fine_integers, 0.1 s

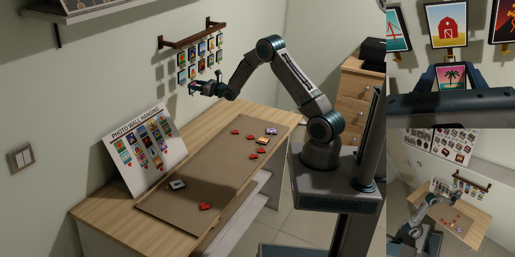R 644 -440 306, 90 -43 -4, -43 -90 1, 57. Base. Camera 388 1290 1061, 13 -85 -50, -99 -14 -1
64354,-44018,30590,20208,-4454,19350,5683,0,0,0

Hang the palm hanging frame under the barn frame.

64278,-44074,30611,20129,-4505,19432,4881,-7,-2,2
